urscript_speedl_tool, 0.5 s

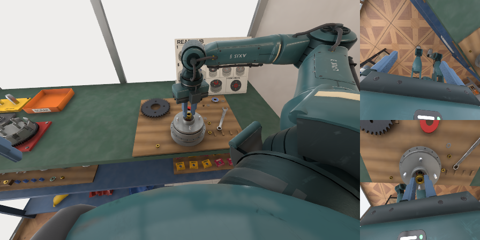R 34 349 369, 0 100 0, 93 0 36, 22. L -353 222 86, 0 100 0, 79 0 62, 110. Base. Head -38 47. Camera 483, 0 73 69, 100 0 0

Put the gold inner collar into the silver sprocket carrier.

speedl(in_tool([0.001, 0.000, 0.025, 0.00, 0.00, 0.00]), a=5) # right
rq_move(255) # right
speedl(in_tool([0.000, 0.000, 0.000, 0.00, 0.00, 0.00]), a=5) # left
rq_move(0) # left
set_base([0.000, 0.000, 0.000])
set_head([0.00, 0.00])
